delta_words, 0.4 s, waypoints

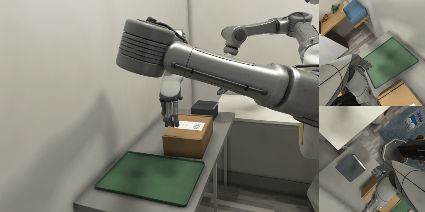R 216 346 1224, -83 56 8, 53 82 -23, 104, tips 9 -10 133, 25 113 135, 7 112 135, -12 113 131. L 21 337 873, 18 89 41, 32 -45 83, 104, tips 9 10 133, 25 -113 135, 7 -113 135, -11 -113 132. Base. Camera 565, -3 34 94, 100 9 0

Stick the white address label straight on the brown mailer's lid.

done
